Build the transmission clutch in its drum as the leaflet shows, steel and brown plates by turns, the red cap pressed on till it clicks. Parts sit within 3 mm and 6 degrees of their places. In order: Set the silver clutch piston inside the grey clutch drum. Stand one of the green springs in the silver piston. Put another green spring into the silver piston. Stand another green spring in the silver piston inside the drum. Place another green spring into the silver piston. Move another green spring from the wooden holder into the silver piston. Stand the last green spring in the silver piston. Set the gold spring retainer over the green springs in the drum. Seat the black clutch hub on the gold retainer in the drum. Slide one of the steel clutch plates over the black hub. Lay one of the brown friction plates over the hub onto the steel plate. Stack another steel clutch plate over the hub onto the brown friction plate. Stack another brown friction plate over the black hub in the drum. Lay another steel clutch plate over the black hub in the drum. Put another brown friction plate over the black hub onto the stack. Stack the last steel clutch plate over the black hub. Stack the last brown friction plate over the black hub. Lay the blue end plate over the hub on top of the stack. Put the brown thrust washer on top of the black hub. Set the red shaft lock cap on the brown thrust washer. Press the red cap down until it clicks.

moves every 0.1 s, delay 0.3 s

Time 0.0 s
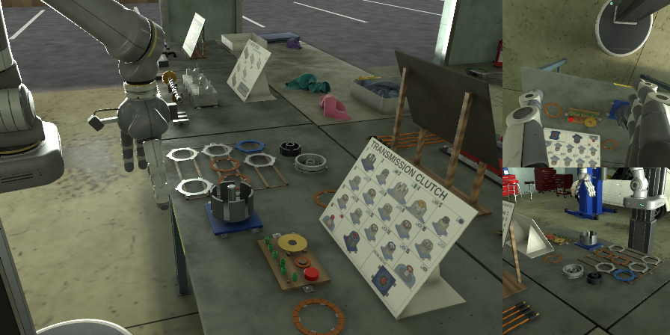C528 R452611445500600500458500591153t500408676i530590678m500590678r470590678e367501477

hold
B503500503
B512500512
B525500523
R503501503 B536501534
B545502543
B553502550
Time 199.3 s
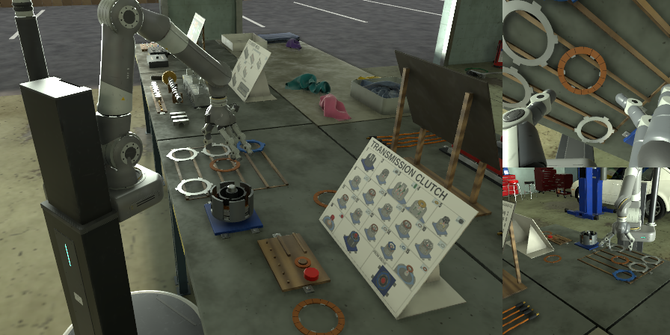C528 R475673618501600499573498432110t500433676i530625657m500566678r470625657e413547565

R490510548
R492511538
R495511526
R498507513
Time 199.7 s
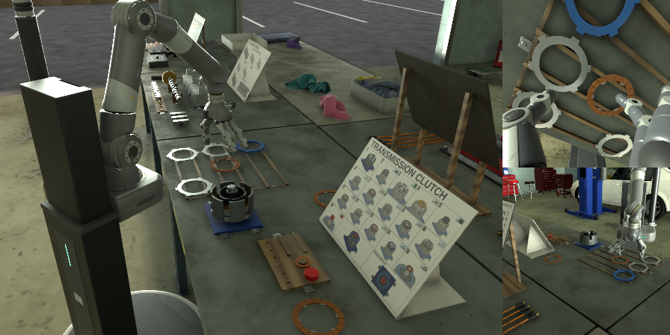C528 R470677641501600498573498432110t500433676i530625657m500565678r470625657e418551580

hold
hold
hold
hold
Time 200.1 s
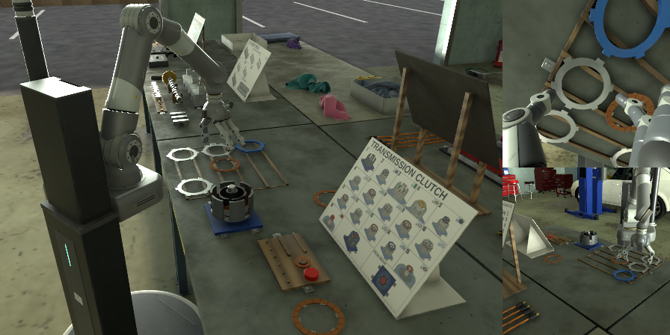C528 R468681654501600498573498432110t500433676i530625657m500565678r470625657e420555590

R501506503
R502512506500501500500
R502512505
R501508502
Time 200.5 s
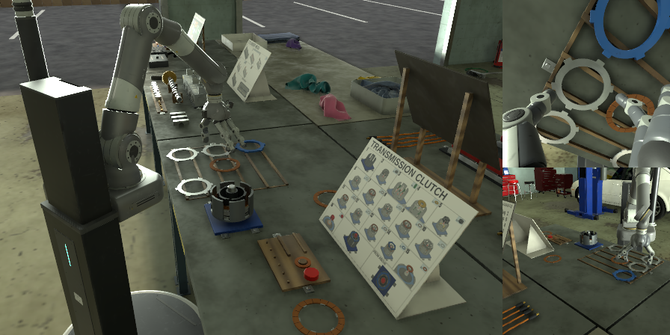C528 R468681654501600499573498432110t500433676i530625657m500566678r470625657e420555589

R500504499
hold
hold
Rt500506500m500496500
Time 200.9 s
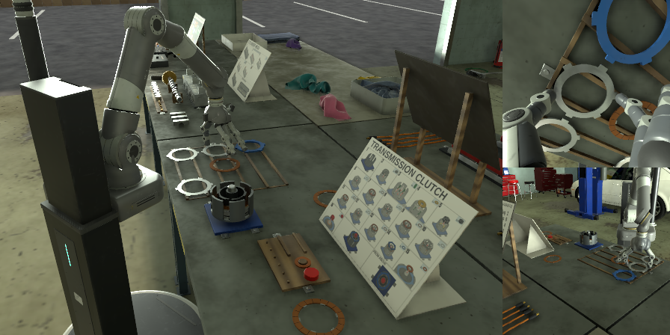C528 R469686656501600499573498431110t500433676i530625657m500565678r470625657e422557593

Rm500495500
hold
Rm500495500
Rm500495500
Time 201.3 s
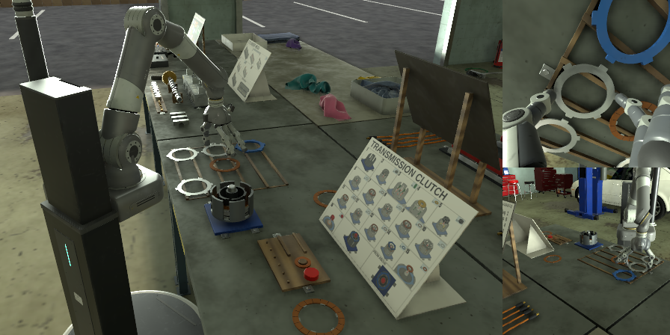C528 R469686656501600499573499431107t500434676i530625657m500564678r470625657e422557593

hold
Rt500504500m500499500
Rt500505500
hold
Rt500502500i500498501m500495500r500499501
Rt500505500i500495505m500490500r500494505
Rt500508501i500493506m500486500r500493506
R500500499i500492506r500492506
R500494497i500492506r500492506
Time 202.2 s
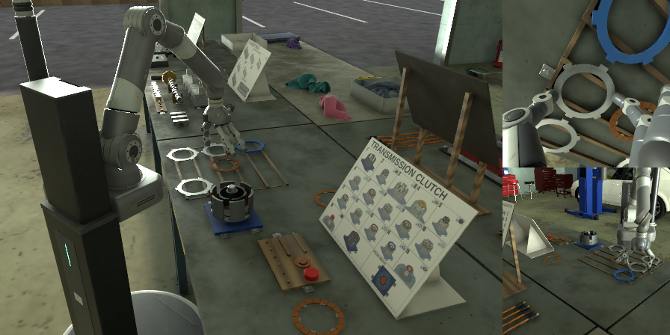C528 R469686656501600499573499431099t500438676i530624657m500560678r470625657e422557593

R502488491i500492506r500492506
R505483478i500492505r500492505
R507481464i500492505r500492505
R509482455i500492505r500492505
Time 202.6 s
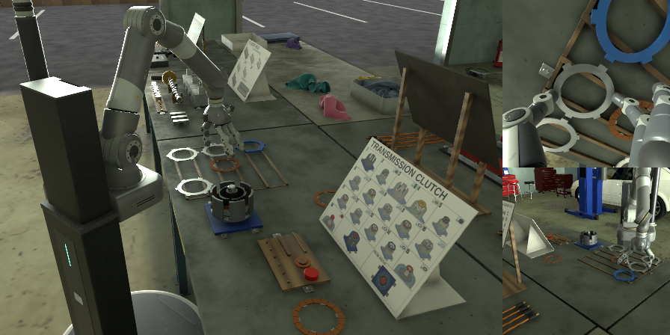C528 R469685655501600499573499431099t500437676i530615664m500559678r470615664e422556592

R510484451i500492505r500492505
R510485450i500492504r500492504
R510484449r500493504
R510484449i500496502r500494503
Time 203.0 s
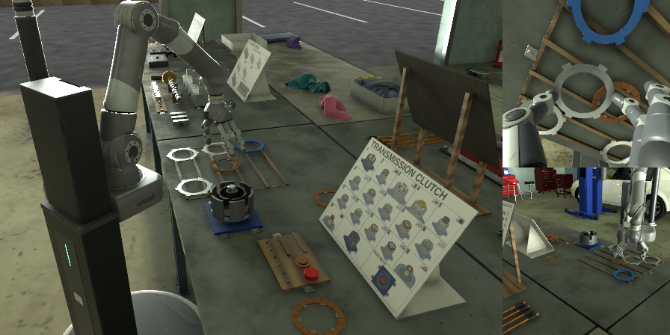C528 R471678640501600499573498431099t500437676i530605671m500559678r470606671e418551580

R510484449i500496501
R511484449
R511484449
R511485450
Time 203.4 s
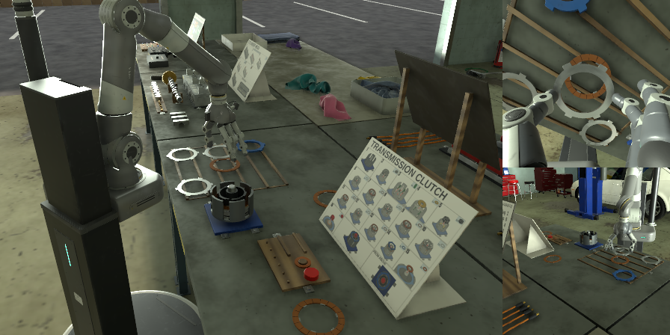C528 R475671618501600500573499431099t500437676i530597675m500559678r470597676e412546564

R510485450
R510485449
R511486448
R511487449
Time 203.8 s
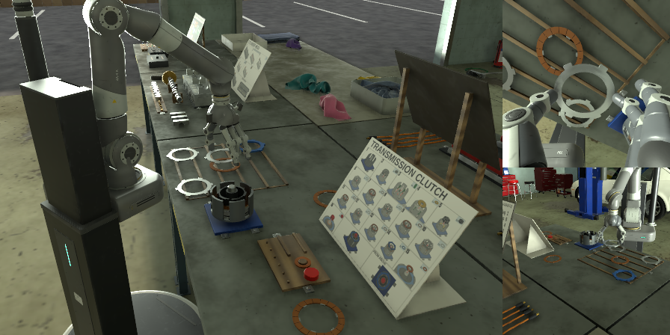C528 R479664595501600500573499431101t500436676i530594676m500560678r470595676e405545552

R512488448
R512490448
R511493448
R511497447
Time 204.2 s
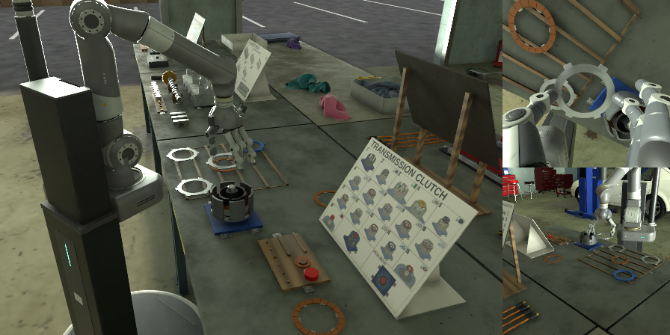C528 R483658572501600500573499431101t500436676i530594676m500560678r470595676e398545543

R511501449
R509507459
R507513470
R505516483
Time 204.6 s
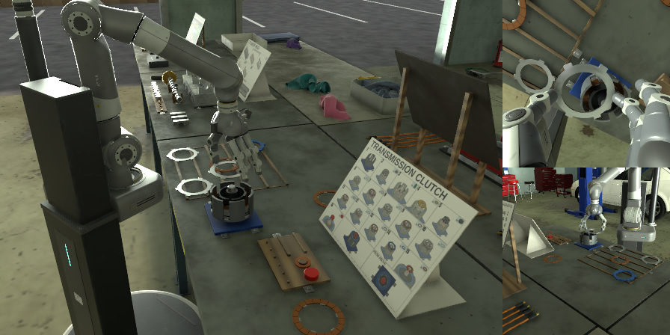C528 R487655549501600500573499431101t500436676i530594676m500560678r470595676e396546541

R502516493
R500510498
hold
hold
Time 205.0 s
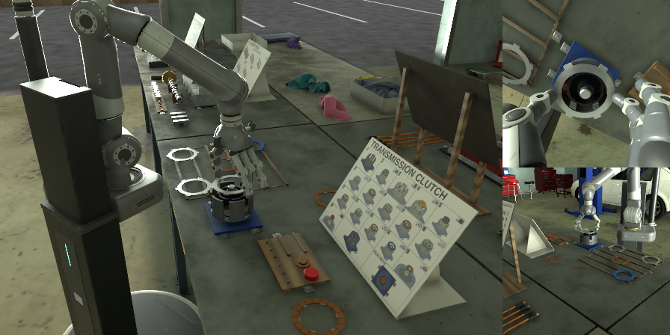C528 R490660535501600499573499431101t500436676i530594676m500560678r470595676e402545545

hold
hold
R500500500501500501500
R500501500
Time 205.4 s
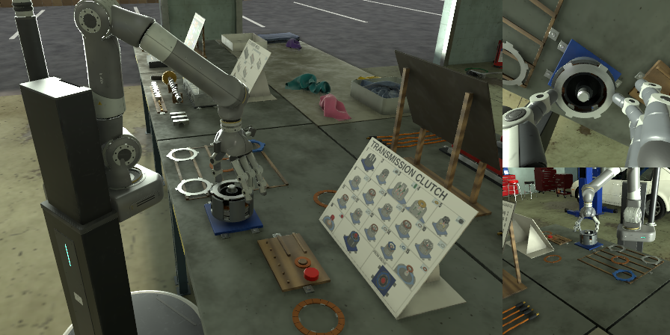C528 R490663534501600499573498431101t500436676i530594676m500560678r470595676e404545546

R500501500501500501500
R499502500
R499504500
R500505500
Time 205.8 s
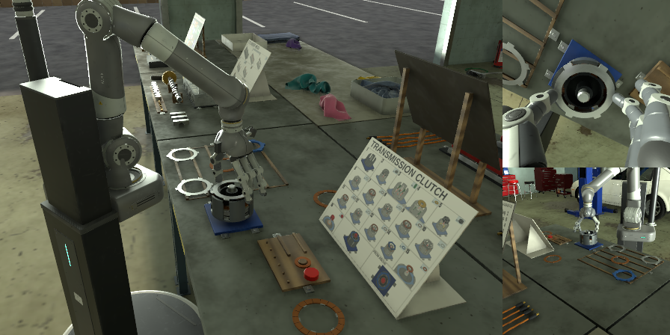C528 R490663534500600500573500431101t500436676i530594676m500560678r470595676e404545546

R500505500
R500505500
R500504500
hold
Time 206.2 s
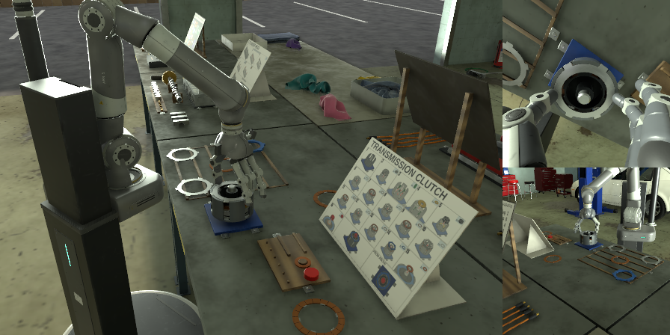C528 R490665534500600500573500431101t500436676i530594676m500560678r470595676e406545547

hold
R500499500
Rt500510500i500501500
Rt500507500i500508497m500492500r500508496
Rt500498500i500521488m500502500r500517491
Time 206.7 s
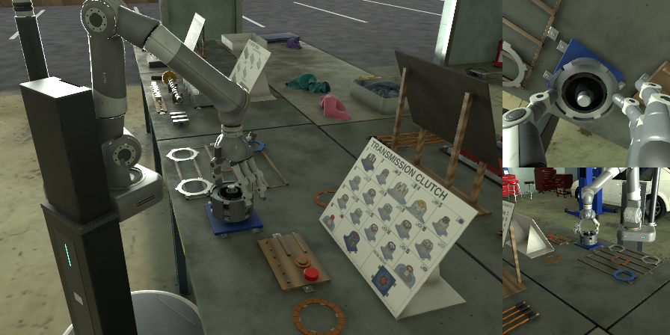C528 R490666534500600500573500431101t500436676i530594676m500560678r470595676e407545548

Rt500493500i500521487m500509500r500521488
Rt500491500i500520486m500511500r500516489
Rt500493499i500513490r500511491
Rt500497499m500503499r500509492
hold
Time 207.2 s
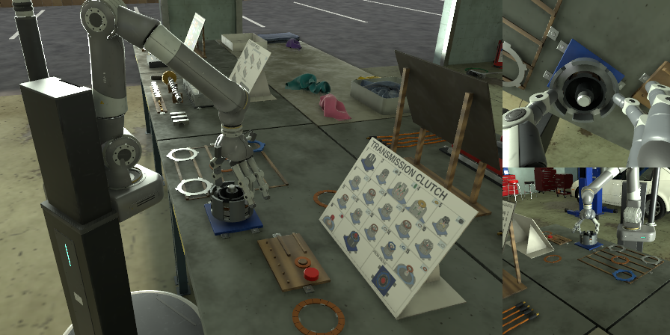C528 R490666534500600500573500431105t500434676i530612667m500562679r470611668e407545548

Rr500504497
hold
hold
R502489501t500505500m500495500
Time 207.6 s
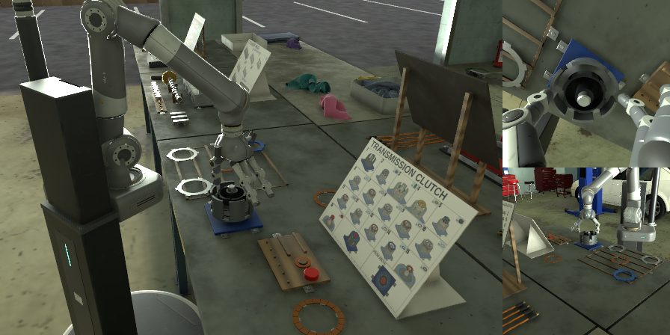C528 R490666534500600500573500431119t500428676i530624657m500570678r470623658e407545548

R507479502500499500500m500494500
R517479506500491500500m500494500
R529484511500482500500t500503500m500494500
R538493515500475500500
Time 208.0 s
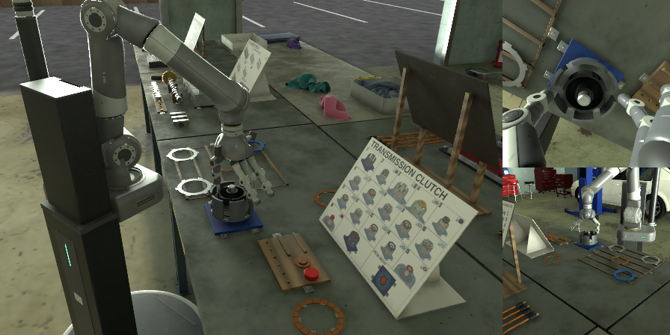C528 R490664534500600500573500431117t500429676i530624657m500569678r470625657e406545547

R542502516500472500500t500503500
R544508516500472500500t500503500
R545512517500474499500t500504500
R545514516500477499500t500501501i500500501m500496501
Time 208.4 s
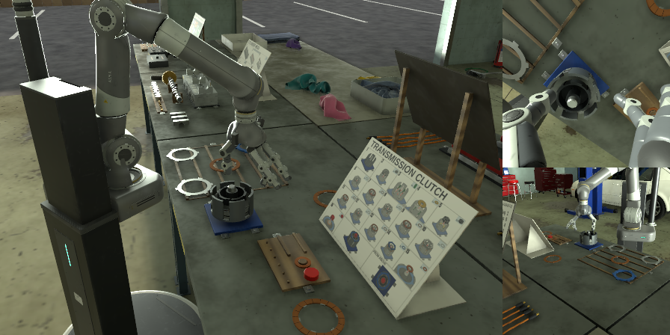C528 R502657538500600500587500451105t500433676i530624657m500561678r470625657e414546552

R544515516500479499500t500504501i500496503m500491501r500497502
R544517516500480498500t500502500i500500501m500501500r500499500
R544518516501480498500i500501499r500501499
R544517515501478498500
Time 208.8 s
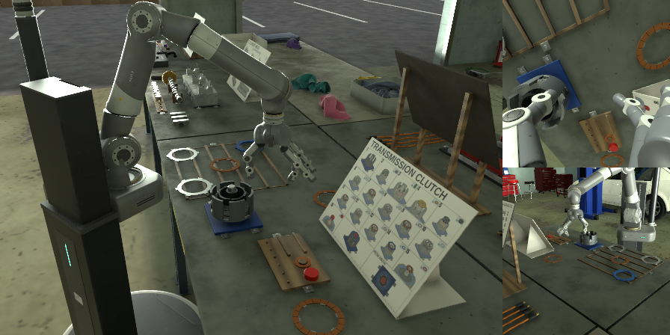C528 R522662545499600500599501490100t500436676i530625657m500560678r470625657e434552564

R544517515501477498500m500502500
R543518516501476499500
R543518516500476499500
R544518515500476498500
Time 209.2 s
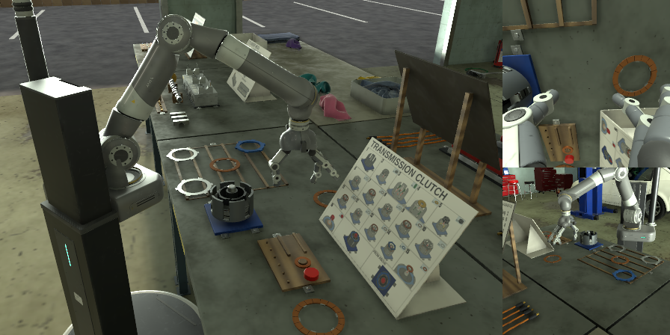C528 R542669552500600500597500523098t500438676i530624657m500560678r470625657e452562569

R542517515501477498500
R532517511501483498500
R521515507501489499500
R510508503500494499500
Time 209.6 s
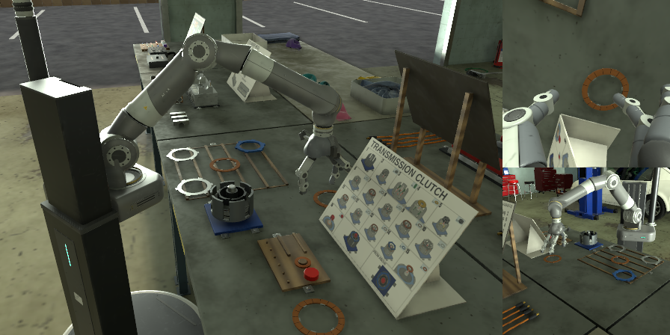C528 R561677559500600500582500557099t500438676i530624657m500560678r470625657e469575569

hold
R500500500
hold
hold
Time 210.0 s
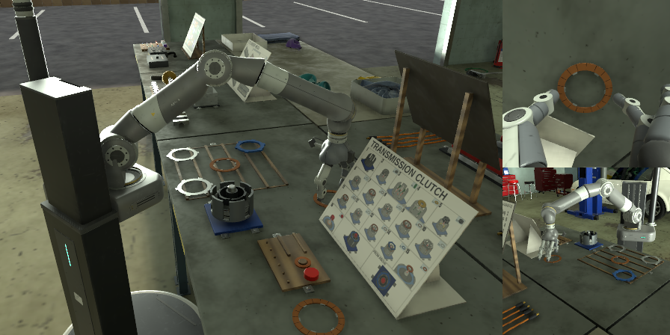C528 R571683562500600501569499572099t500438676i530624657m500560678r470625657e477585567

R500506500
R500512501
R501512501500501500500
R500508501
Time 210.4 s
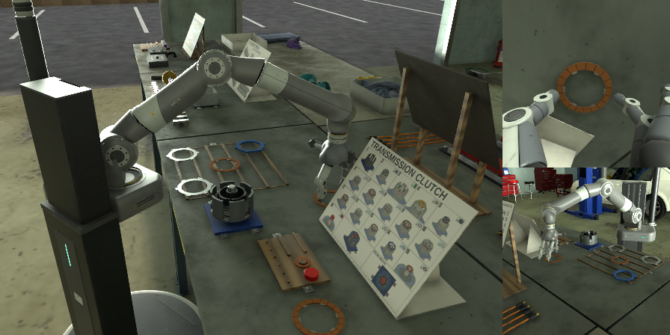C528 R572683562501600501569499572099t500438676i530624657m500560678r470625657e477584568

R500504500
hold
hold
Rt500499500
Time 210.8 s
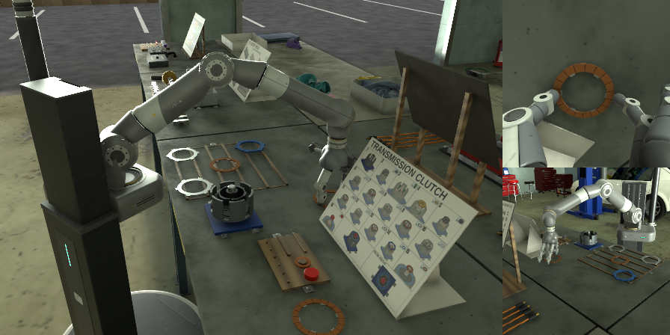C528 R572688562501600501570499571099t500438676i530624657m500560678r470625657e478586568

Rt500504500m500496500
Rt500505500m500495500
Rm500495500
Rm500495500
Rm500495500
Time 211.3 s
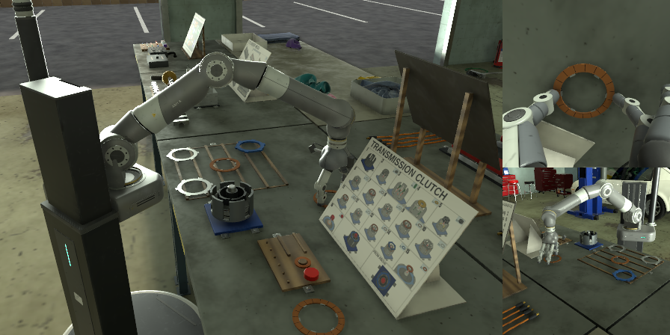C528 R572688562501600501570499571097t500439676i530624657m500559678r470625657e478586568

Rt500503500m500495500
Rt500501500m500497500
Rt500504500i500497503m500492500r500496503
Rt500507500i500493506m500488499r500493506
Rt500508500i500493506m500487499r500493506
R499500499i500492506r500492506
R497495499i500492506r500492506
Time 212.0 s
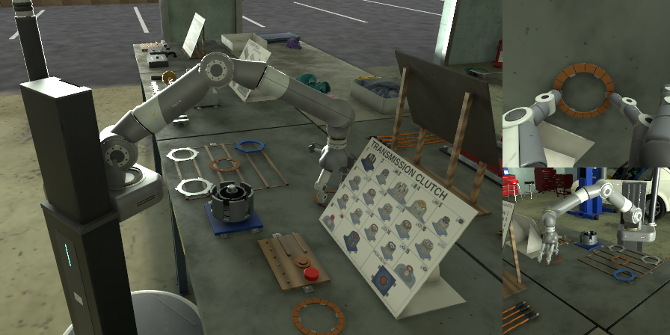C528 R572688562501600501570499571088t500442676i530624657m500553678r470624658e478586568

R493489498501501500500i500492506r500492506
R483482494500503500500i500492505r500492505
R473478490500505500500i500492505r500492505
R464477487500507500500i500492505r500492505
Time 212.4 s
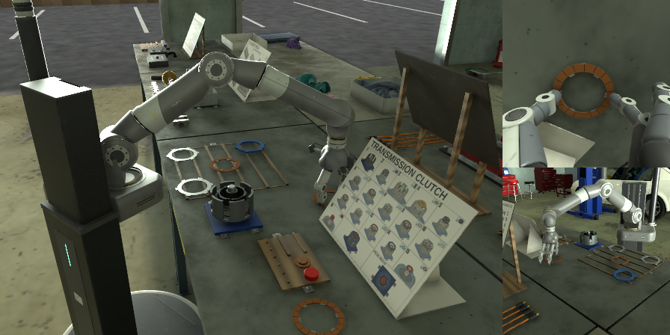C528 R571687562501600501570499571087t500442676i530614665m500552678r470614666e478585568

R459478484500508500500i500492505r500492504
R457479484500508501500e464469498
R457479485499507501500
R458479485499508501500i500499500r500496502
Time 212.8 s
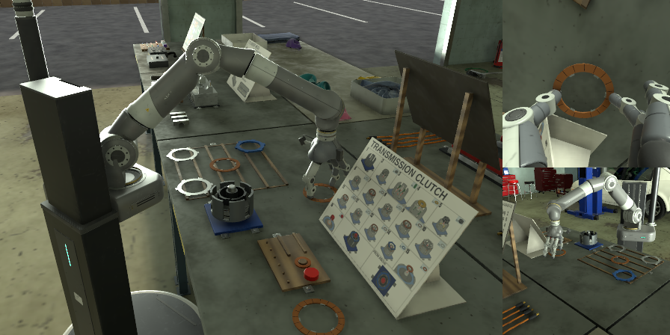C528 R560679558502600501575498566087t500442676i530605672m500552678r470604672e467573567

R457478484500508502500
R457479484500507502500
R457480484500506501500i500498501
R457480484499506501500
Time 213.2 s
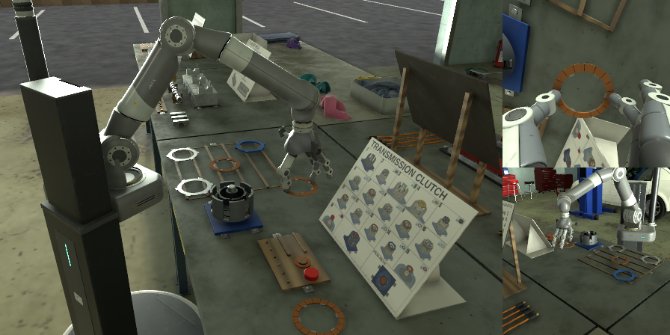C528 R541670552502600501583497556087t500442676i530599675m500552678r470598675e450560565

R456481483499507502500
R455484483500508502500
R455487483500509501500
R455493483499510501500
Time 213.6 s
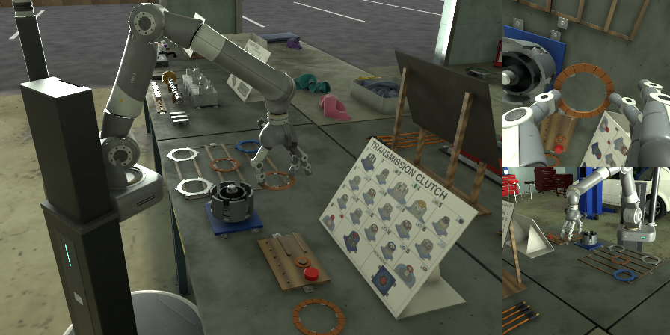C528 R522661546502600501588497548088t500442676i530597675m500553678r470595676e431550559

R457500484499509502500
R467508488500507502500
R479513492500504501500
R489516495499502501500
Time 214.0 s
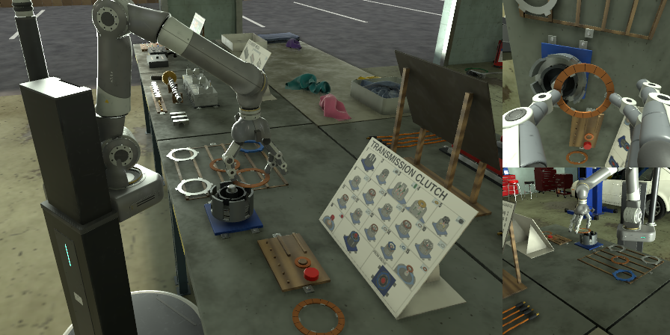C528 R501655539502600501594497535089t500441676i530597676m500553678r470595676e410545550

R495515497
R498509499
hold
hold
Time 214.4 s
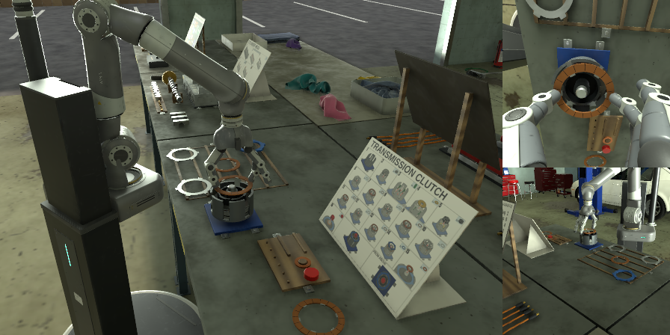C528 R490661535502600500596498528089t500441676i530597676m500553678r470595676e403545547

hold
hold
R500500500500500501500
hold
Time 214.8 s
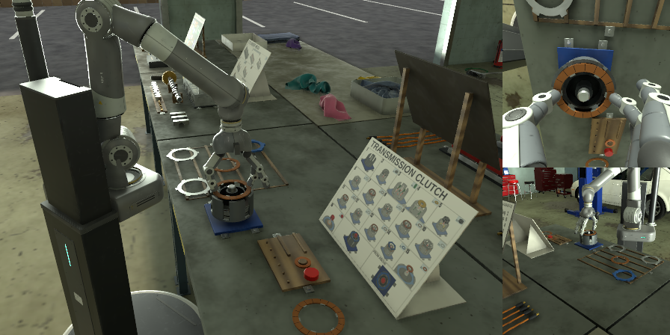C528 R490663535501600500596499528089t500441676i530597676m500553678r470595676e404545547

R501501500
R500501500
R500503500
R500505500
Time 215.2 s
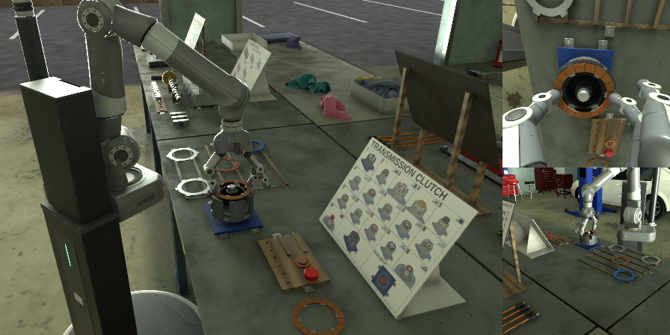C528 R490663535500600500596500528089t500441676i530597676m500553678r470595676e405545547

R500506500
R500505500
hold
hold
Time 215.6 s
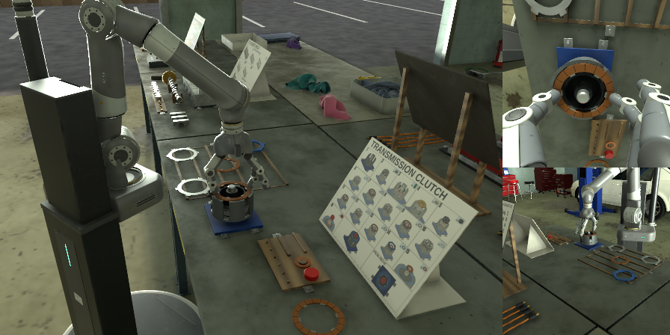C528 R490665535500600500596500528089t500441676i530597676m500553678r470595676e406545548

R500500500
hold
Rt500510500i500499500
Rt500506500i500506496m500493500r500507496
